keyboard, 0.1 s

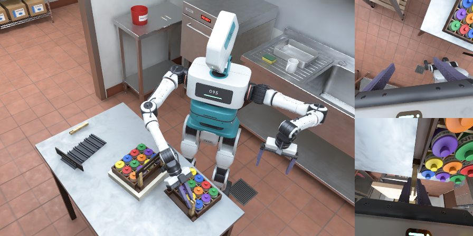R 114 1298 768, 46 71 -53, 76 0 66, 17. L 496 1157 890, 0 100 0, -94 0 34, 128. Base. Camera 1406, 3 69 72, 100 -4 0

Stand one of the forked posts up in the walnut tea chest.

R> d1 f3 w1 z17
